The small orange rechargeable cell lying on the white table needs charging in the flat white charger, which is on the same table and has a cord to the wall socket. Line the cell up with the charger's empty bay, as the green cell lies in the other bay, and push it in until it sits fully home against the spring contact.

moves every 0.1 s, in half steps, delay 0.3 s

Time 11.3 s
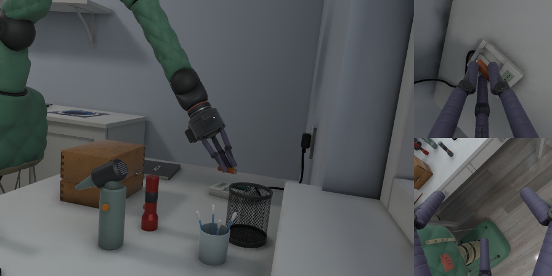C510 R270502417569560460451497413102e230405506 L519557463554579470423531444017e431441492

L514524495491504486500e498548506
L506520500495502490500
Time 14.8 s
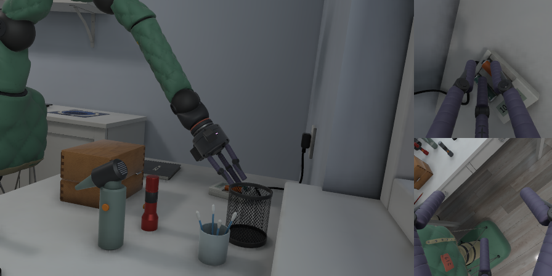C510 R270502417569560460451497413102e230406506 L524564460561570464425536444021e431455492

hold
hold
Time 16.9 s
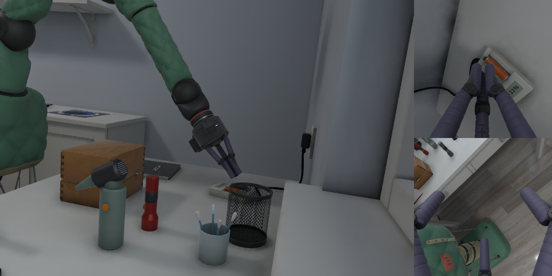C510 R270502417569561460451497413102e230406506 L522560461558574465424534445007e431448492

L461468514507500512540
L478484509504500506532
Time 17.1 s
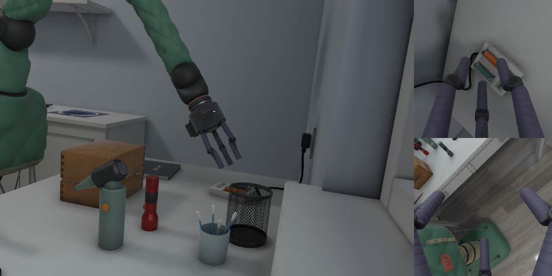C510 R270502417569560460451497413102e230406506 L516551463551580469421530447045e431437492

hold
L496496504500500502500
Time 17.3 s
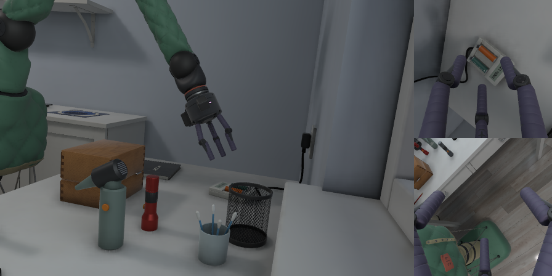C510 R270502417569560460451497413102e230406506 L512547464547584472419527448062e430429491

L498496502
hold
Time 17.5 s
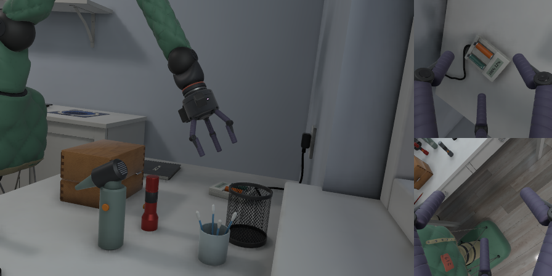C510 R270502417569560460451497413102e230406506 L511546464546585473419527448085e429426491

hold
hold
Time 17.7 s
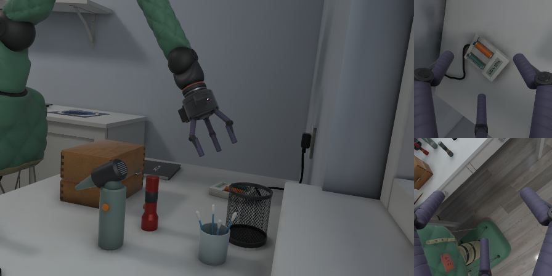C510 R270502417569560460451497413102e230406506 L511546464545585473419527448086e429426491

hold
hold
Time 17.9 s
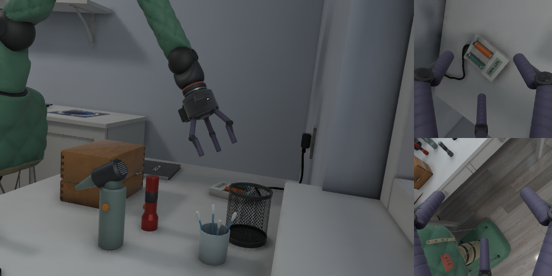C510 R270502417569560460451497413102e230406506 L510546464545585473419526448086e429426491

hold
hold
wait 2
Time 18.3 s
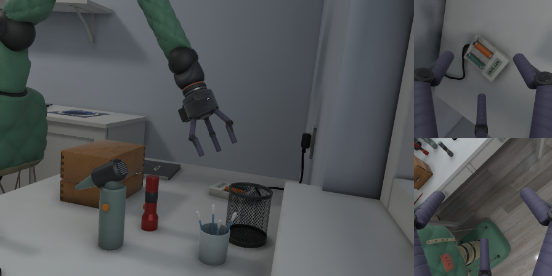C510 R270502417569560460451497413102e230406506 L510546464545585473419526448086e429426491

hold
hold
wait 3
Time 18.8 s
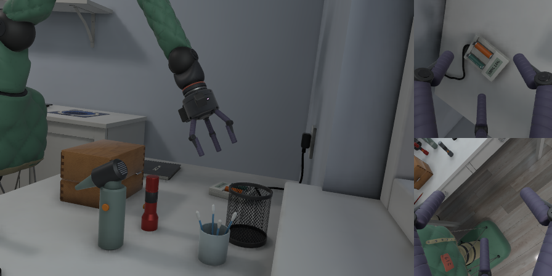C510 R270502417569560460451497413102e230406506 L510546464545585473419526448086e429426491

hold
hold
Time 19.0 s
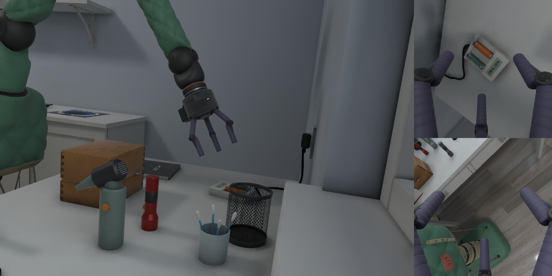C510 R270502417569560460451497413102e230406506 L510546464545585473419526448086e429426491

hold
hold
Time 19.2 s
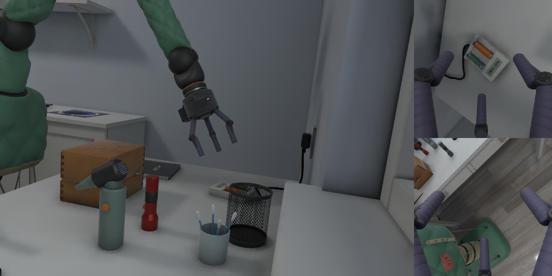C510 R270502417569560460451497413102e230406506 L511546464545585473419526448086e429426491

done
